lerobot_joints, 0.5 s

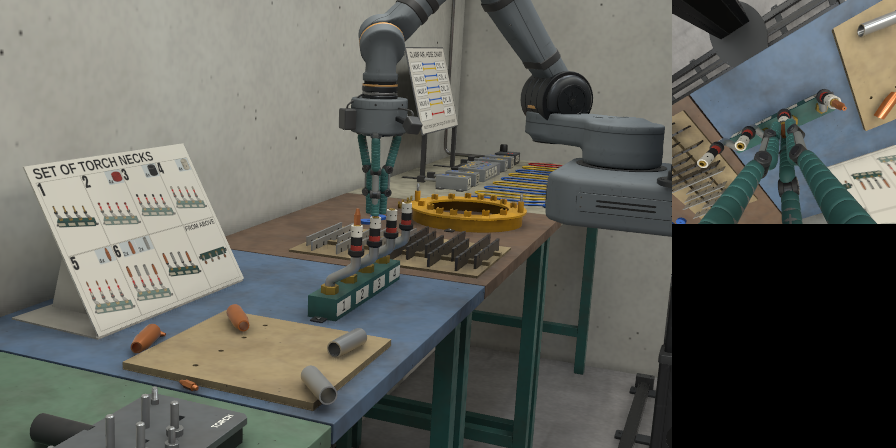R joints 29 -71 28 107 -14 53 13, 459 157 173, 0 -1 -100, -27 96 -1, 9. Torso joints 887. Base. Camera -127 1627 475, 40 -89 -21, -91 -42 3
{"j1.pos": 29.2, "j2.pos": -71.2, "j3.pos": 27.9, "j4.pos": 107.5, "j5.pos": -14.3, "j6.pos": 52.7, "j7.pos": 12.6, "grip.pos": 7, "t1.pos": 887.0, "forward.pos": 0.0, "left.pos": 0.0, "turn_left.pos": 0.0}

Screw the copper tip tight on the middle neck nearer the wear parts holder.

{"j1.pos": 30.7, "j2.pos": -73.0, "j3.pos": 28.6, "j4.pos": 106.2, "j5.pos": -14.6, "j6.pos": 53.2, "j7.pos": 73.9, "grip.pos": 0, "t1.pos": 886.7, "forward.pos": 0.0, "left.pos": 0.3, "turn_left.pos": 0.0}
